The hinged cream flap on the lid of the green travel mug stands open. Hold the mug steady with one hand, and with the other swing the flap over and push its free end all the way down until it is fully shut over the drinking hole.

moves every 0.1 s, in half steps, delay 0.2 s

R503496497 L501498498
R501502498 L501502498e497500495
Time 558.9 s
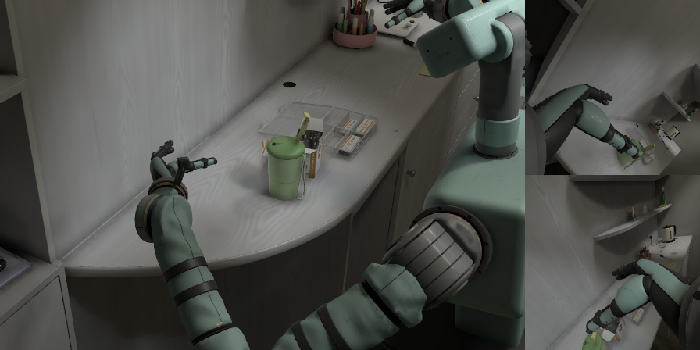C534 R570650629412546510512501599081t513490603i518589604m503590605e657675628 L472680537558506581581493442081t513510603i518411604m503411605e503716438

R498518499e504512498 L501516498e490502484
R497534500e505524497 L498534499e484514478
R497544500498500499500e501540498 L497546500e484526478
R499550502e514538491 L498554499500500497500e486530480
R502544501e532516478 L500546497e486530483
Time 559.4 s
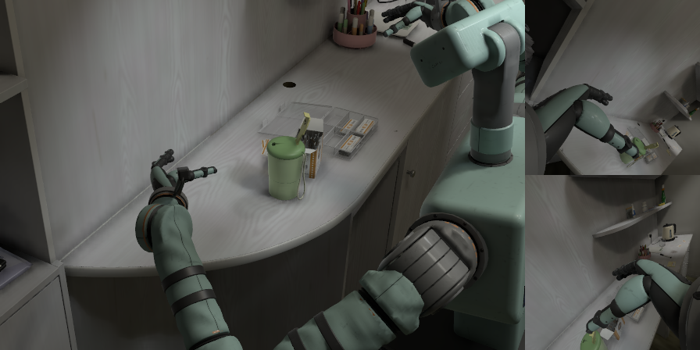C534 R569656629412547510512502599081t513490603i518589604m503590605e658678627 L472687537558506581581493442081t513510603i518411604m503411605e502717434

R503538497e531508477 L503538497e485532487
R496540499500500497500e508522491 L503534497e485532490
R488548505498500496500e489536504 L503534497e485530490
R481558510497500495500e485542508 L501534498e484528488
R481558510497500495500e481544510 L503528500502500501500e482524487
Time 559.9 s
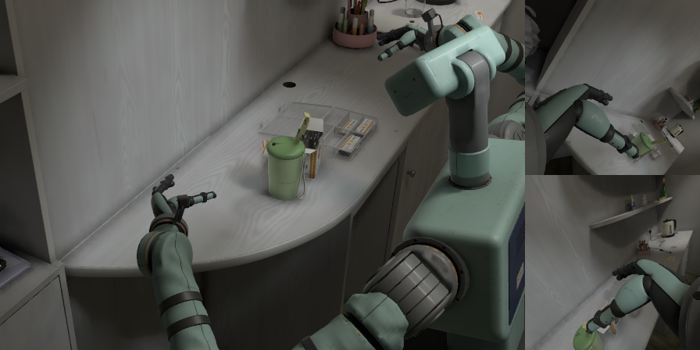C534 R568670630413549509512502599081t513490603i518589604m503590605e663686624 L472700537558506581581492443081t513510603i518411604m503411605e498726430

R488540505498500496500e479542511 L505516497e479516487
R497516500e486522507 L507500495500500503500e485502490
Le494494498
hold
hold
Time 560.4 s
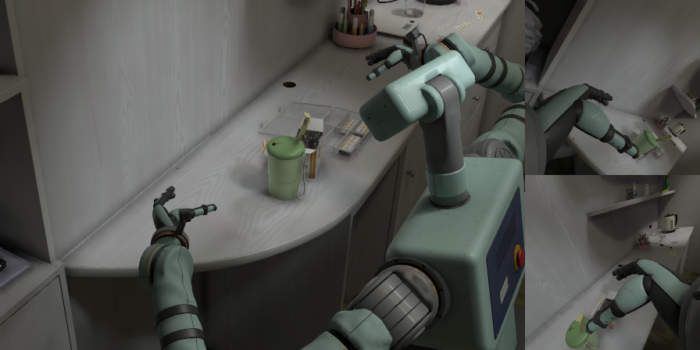C534 R564681632415552508512504599081t513490603i518589604m503590605e658696626 L472705537558507581582493443081t513510603i518411604m503411605e493731426

hold
hold
R500498500 Lt500502499i500497498m500499499
Lt500509496i500490495m500493497
Lt500515491i500485491m500489493
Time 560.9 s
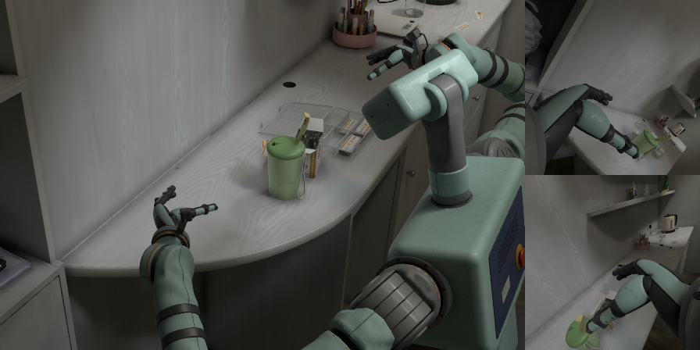C534 R564681632415552508512504599081t513490603i518589604m503590605e659696626 L472705537558507581582493443081t513510603i518411604m503410605e493730425

Lt499517489i500482488m500483489
Lt500512490i500488490m500488491
L501498499t500507493m500490492
hold
Li500499499
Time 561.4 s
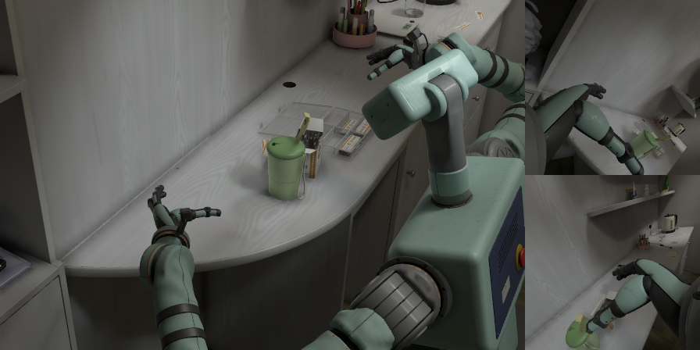C534 R564681632415552508512504599081t513490603i518589604m503590605e659696626 L472705537558507581582493443081t512529592i518392591m503393594e493730425

hold
Rt512507502i500505498m500502500
Rt538530498i502515492m500512498
Rt550556484i503522487m500525491
Rt535573467i504524481m500531485
Rt501570462m500525484
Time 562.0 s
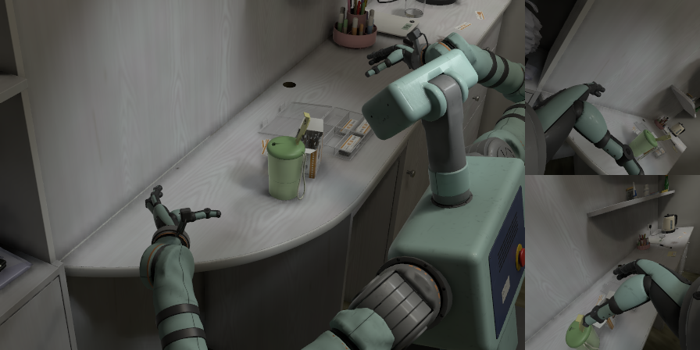C534 R564681632415552508512504599081t528498605i518594602m503593605e659696626 L472705537558507581582493443081t513531589i518390590m503390591e493730425

hold
Rt485520489m500506494
Rt492504500i498495504m500498502
Rt495491507i493472518m500471517
Rt489479510i492445520m500428510
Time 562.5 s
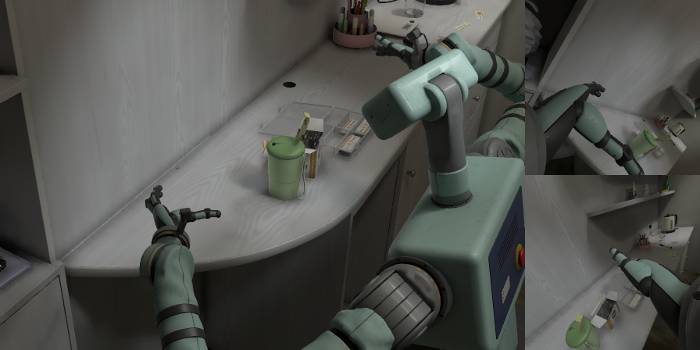C534 R564681632415552508512504599026t554583565i522616587m503627587e659696626 L472705537558507581582493443081t513531589i518390590m503390591e493730425

Rt480468506i495439511m502417476
Rt472463495i499454501m502443458
Rt478472494
Rt488485495i501491498
hold
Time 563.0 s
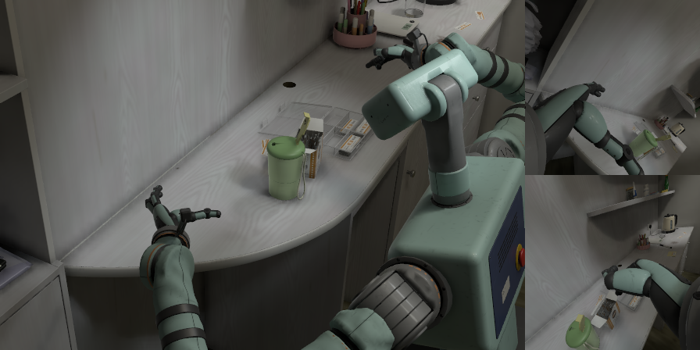C534 R564681632415552508512504599000t531554573i513551607m505540576e659696626 L472705537558507581582493443081t513531589i518390590m503390591e493730425

Rt499499499i500497499 L503498500t500498502i500502502m500502502
R496500499504496496500t499498499i500498499 L509504514500498500500t500497504i500501501m500501501
R489502501508492491500 L519512530499496501500t500492506i500506504m500504502
R482504503512488487500t498499499 L529520549497494503500t500497503i500503503m500504503
R478506504515484484500 L538526563496492504500t500494503i500505503m500503501e483512544
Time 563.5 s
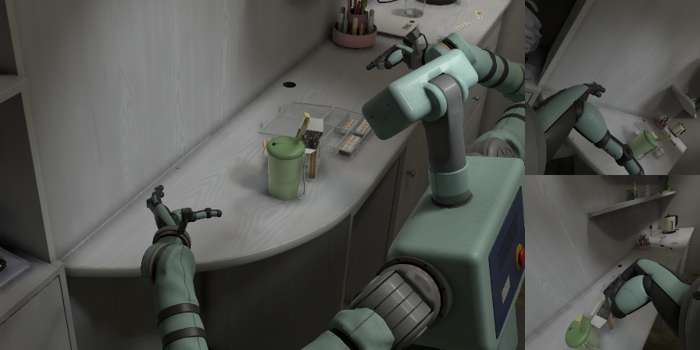C534 R564681632416553508511502599000t519538568i514541605m505537563e659696626 L473706539557507582582493443081t513530591i518391591m503391592e493730426

R475508504517480481500t499500500 L546530572496490504500t500503498i500500501m500500501e490544566
R472510502520480478500 L549530581496488504500t500499500i500503502m500501501
R472510502521480479500 L549528583496488504500t500490505i500509504m500505502
R472512502521478479500 L550528582496488504500t500501499i500501500m500500501
R473512503520478478500 L550530582493486505500t500504498i500496497m500499500
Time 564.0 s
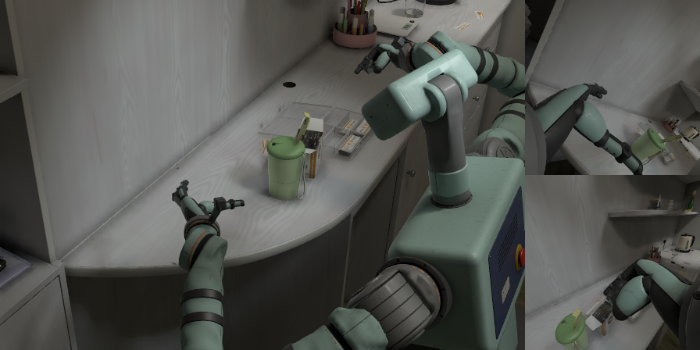C534 R557684633425566504494487599000t518537567i514541604m505537563e655691627 L483714557551511586586494450081t513526594i518396595m503394594e490738441

R473512500520480478500 L550530582495486506500t500506497i500494497
R473514500519480479500 L550532582496488504500
R473516500519480479500 L549534581495488503500
R474516499521478479500 L549534581496488504500
R474516499521478479500 L546536581496488504500e544512577
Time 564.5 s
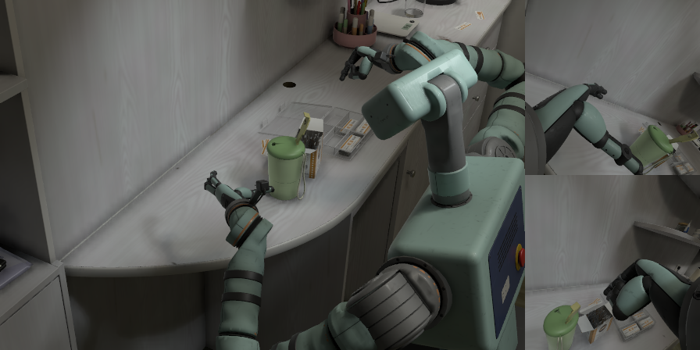C534 R549689634440580505470473591000t518537567i514541604m505537563e651686629 L497724581540517590592496460081t513526594i518395594m503394595e500755470

R474516499520480478500 L545538579495488506500e520490565
R474518499520480478500 L542542577495488506500e518484564
R479518497519480479500 L537544570495490503500e532492560
R483516498516484482500 L531542562496492502500e543498554
R487512499515486486500 L523538550497494503500e535498542
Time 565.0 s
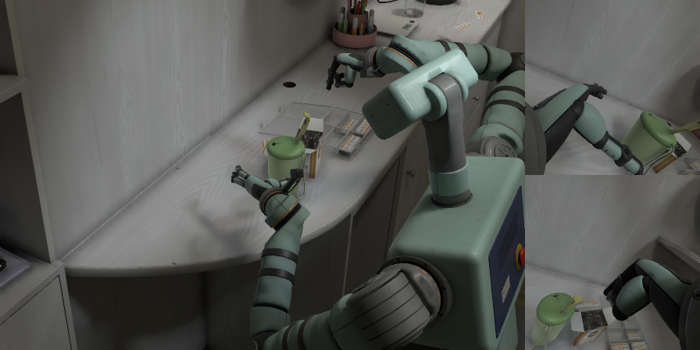C534 R542696635458590511446465577000t518537567i514541604m505537563e644681631 L509735605529523593596498471081t513526594i518395594m503394595e511757491

R489508498512488489500 L515534537497496503500e516492530
R493506496507492493500 L509524524e501488520
R496504496504496496500 L502516513500498500500e495488512
R498500496503498497500 L502508504e495492506
Le497496503
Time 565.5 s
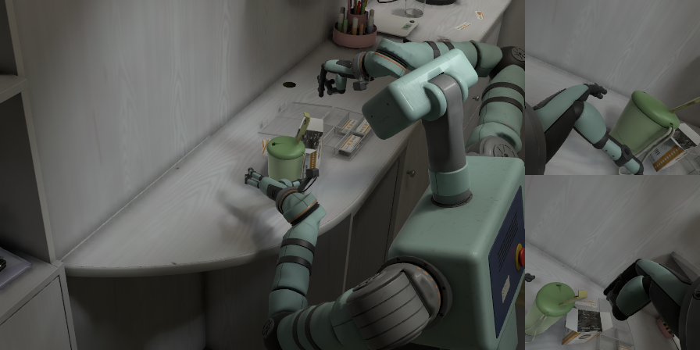C534 R539700636468593517432465565000t518537567i514541604m505537563e640678631 L515745618523526594597500476081t513526594i518395594m503394595e518756501

hold
L500496497
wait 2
R501494496 L500496497
R502492494 L500494494
hold
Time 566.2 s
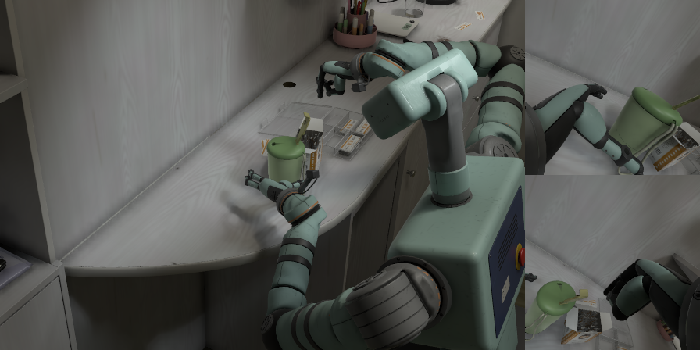C534 R538700636469593518431465564000t518537567i514541604m505537563e640678632 L515747619523526594597500476081t513526594i518395594m503394595e518755502

L500494497
hold
L501496499
L503498500t500496503i500504503m500503503
R500498497501498499500 L503500508t500495504i500505504m500504504e496490510
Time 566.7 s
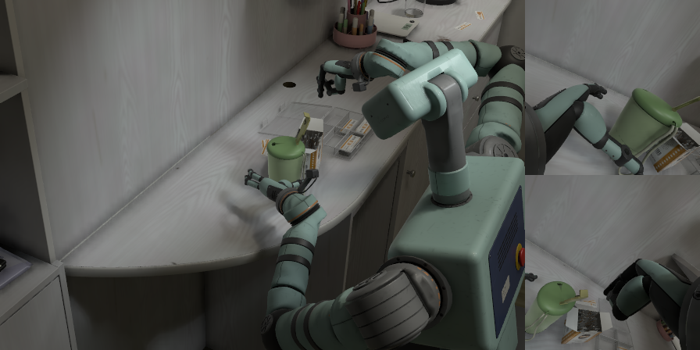C534 R539700635469593518431465564000t518537567i514541604m505537563e640678631 L515746619523526594597500476081t513526594i518395594m503394595e518755502

R497500497503496497500 L505502518i500505504m500505504e494482519
R496502496505496497500 L507504528i500505504m500506504e495474527
R496504496505496497500 L509506535e495466533
R497504497504496496500 L509504535t500498501e495464536
R497504497504496496500 L508504534t500498501e499464537
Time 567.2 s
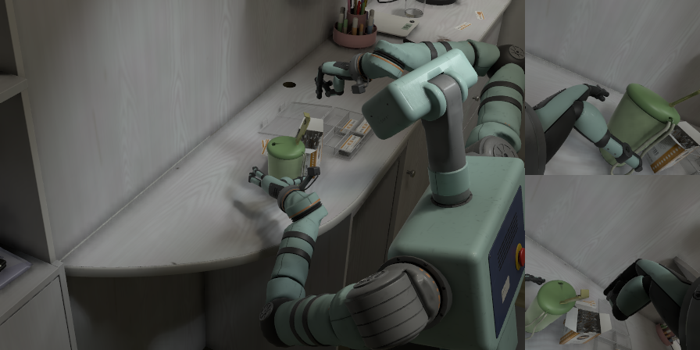C534 R538701635471594520429465561000t518537567i514541604m505537563e639677632 L516748625523525594597500476081t513521598i518401599m503401600e517752505

R494506498503496497500 L509502529t500498501i500502500m500501500e503468532
R493506496501498499500 L507500522i500501500e506474527
R496504496 L505500515t500499500e504480520
R498502496 L503498508e501484514
hold
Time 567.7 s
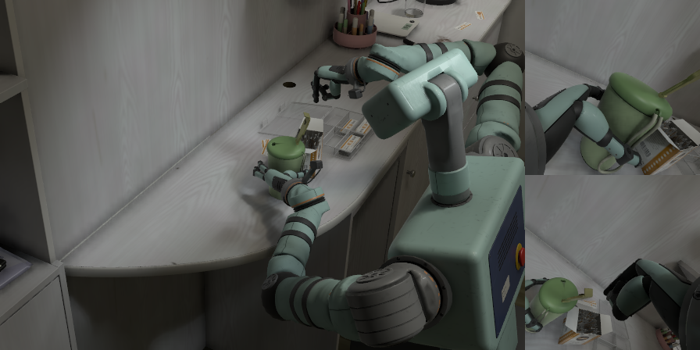C534 R536704635473594521426466558000t518537567i514541604m505537563e638676632 L518750633523525594597500476081t513519599i518404600m503403601e517743514

hold
hold
hold
hold
hold
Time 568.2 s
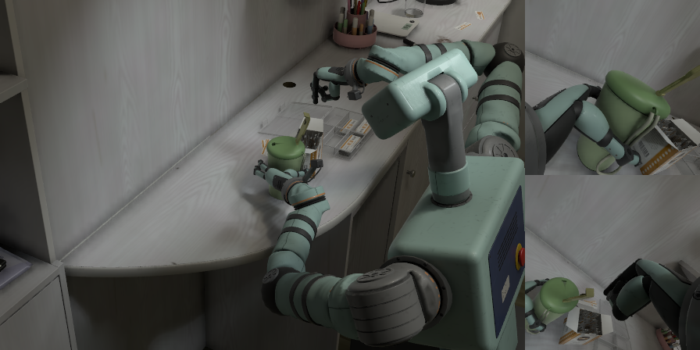C534 R536704635473594521426466558000t518537567i514541604m505537563e637676632 L519750634523526594597500476081t513518599i518404600m503403601e517741515

hold
hold
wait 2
Lt500496503i500505503m500504503
hold
Lt500496502i500506503m500505503
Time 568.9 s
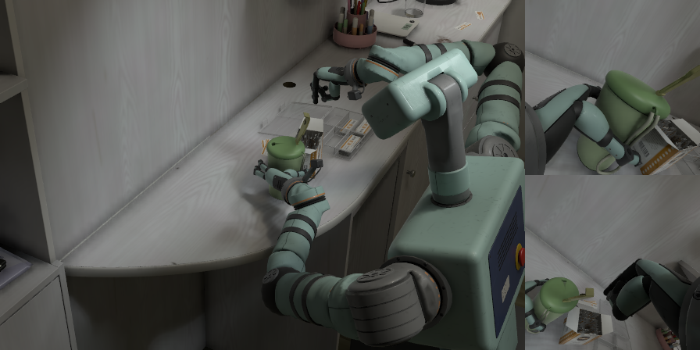C534 R536704635473594521426466558000t518537567i514541604m505537563e637676632 L519750634523526594597500476081t513518599i518404600m503403601e517741515

Lt500502499i500506503m500506502
Lm500506501
Li500504501m500505501
Li500499499m500505500
Li500497499m500506500
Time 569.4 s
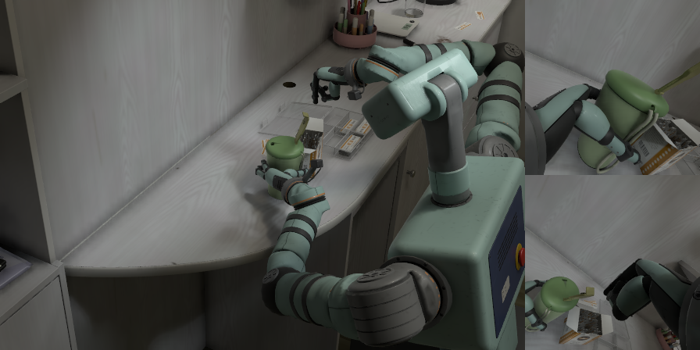C534 R536704635473594521426466558000t518537567i514541604m505537563e637676632 L518750634523526594597500476081t512517600i518411604m503411605e517741515

Lm500505500
Li500498499m500506500
Lm500506500
Lt500498500i500501500m500501500
Lt500487504i500507502m500503500
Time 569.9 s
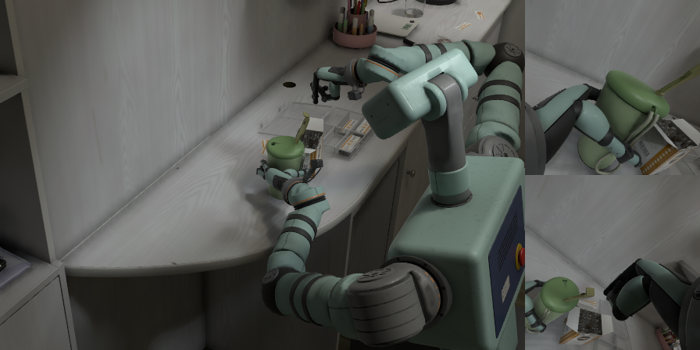C534 R536704635473594521426466558000t518537567i514541604m505537563e637676632 L519750634523526594597500476081t512518600i518409604m504419605e517741515

Lt501474506i500514503m500507500
Lt501463505i499522503m500512499
Lt501460503i499524503m500513499
Lt502461502i499525503m500513499
Lt502457502i500529500m500518498
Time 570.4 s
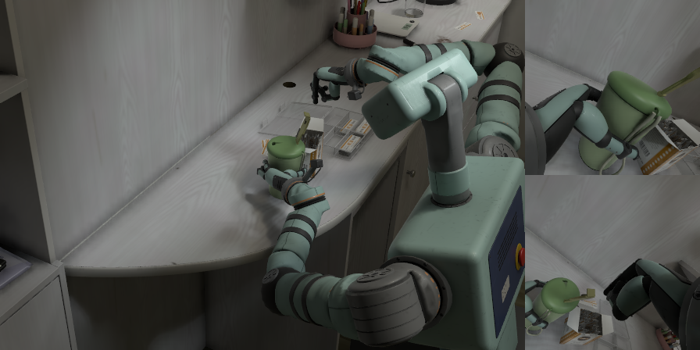C534 R536704635473594521426466558000t518537567i514541604m505537563e637676632 L518750634523526594597499476080t513511602i518415605m504422605e517741515

hold
hold
hold
hold
R501498499
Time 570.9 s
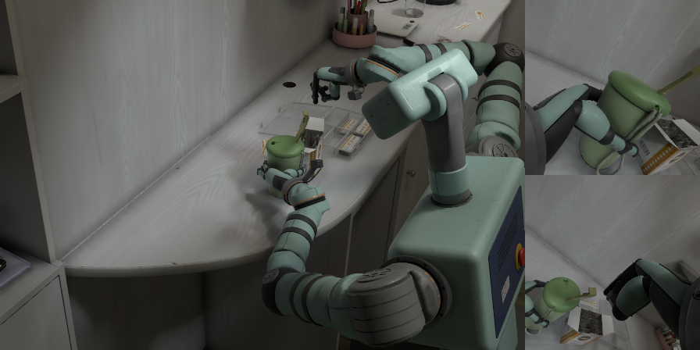C534 R536704635473594521426466558000t518537567i514541604m505537563e637676632 L519750634523526594597500476076t513509604i518420606m503420605e517742515

R503506500
R504516501
R506526502
R504534504
R496538502
R484536500
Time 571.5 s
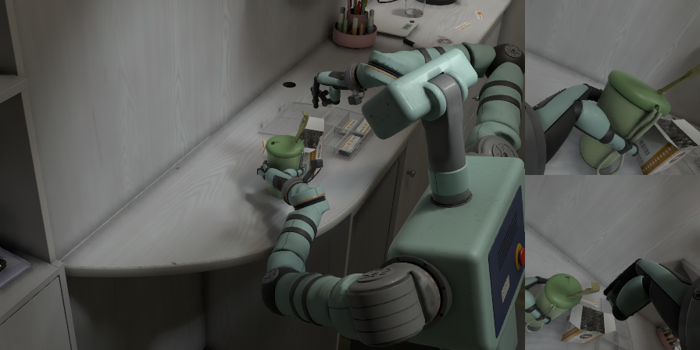C534 R536708636473594521426466558000t518537567i514541604m505537563e638677632 L518750634523526594597500476076t513509604i518419606m503420605e517742515

R469518496
R456496493
R450490490
R447492491501500501500
R447502491
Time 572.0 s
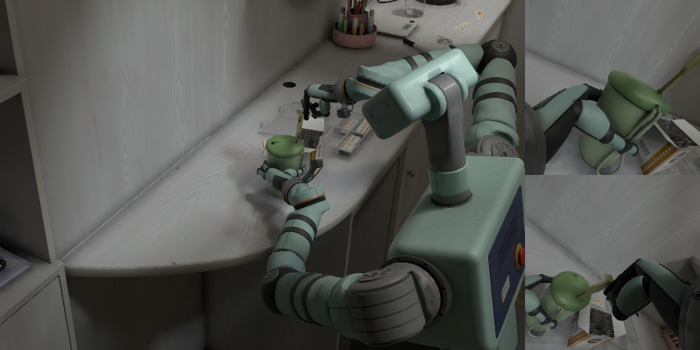C534 R530716637473594521426466558000t518537567i514541604m505537563e631674633 L518750634523526594597500476076t513508604i518419606m503420605e517742515

R450512490
R454522492
R460530494
R470530495
R481528494
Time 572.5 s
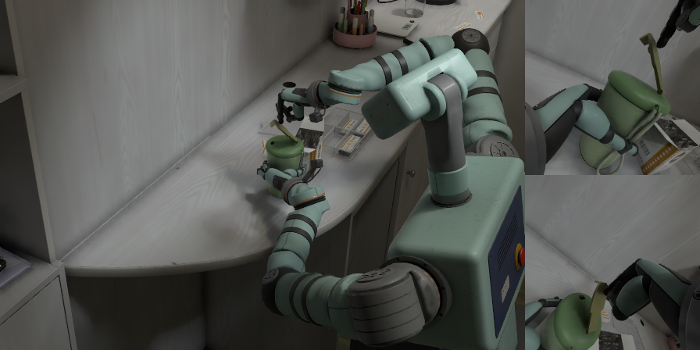C534 R515719635473594521426466558000t518537567i514541604m505537563e615669632 L518750634523526594597500476076t513508604i518419606m503420605e517742515

R488524495
R494520495
R498516496e483496495
R498514496i499503501
R499512499i500499500
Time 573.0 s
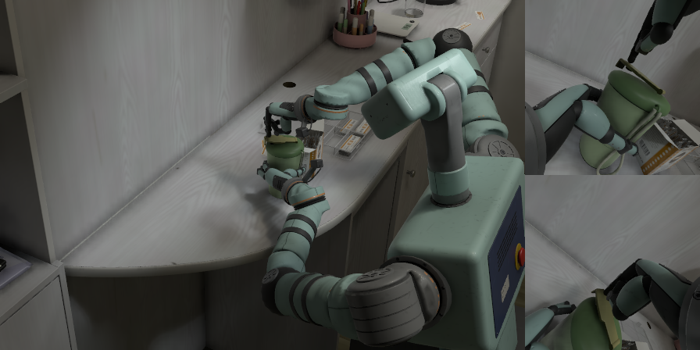C534 R510727634473594521426465558000t518537567i514541604m505537563e607669631 L518750634523526594597500476076t513508604i518419606m503420605e517742515

R501512499i500502501
R503516500i500501500
R501520501i500498499
Ri500498499
R502518504i501496499
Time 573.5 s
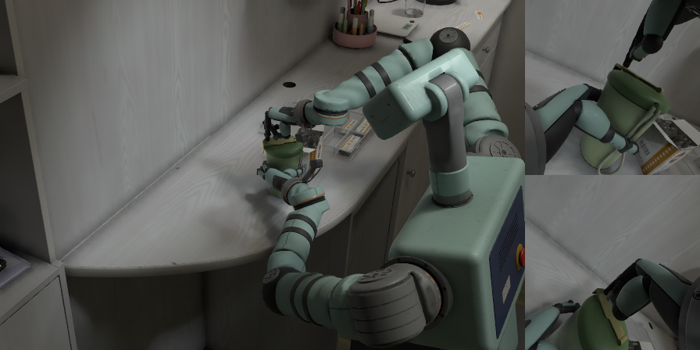C534 R509729634472593522426464558000t518537567i514542605m505537563e605668631 L518750634523525594597499476076t515508604i517418605m503420605e517741516

R503508503
R504494501i501495499
R507474498
R511456491i500497499
R515456486i500501500
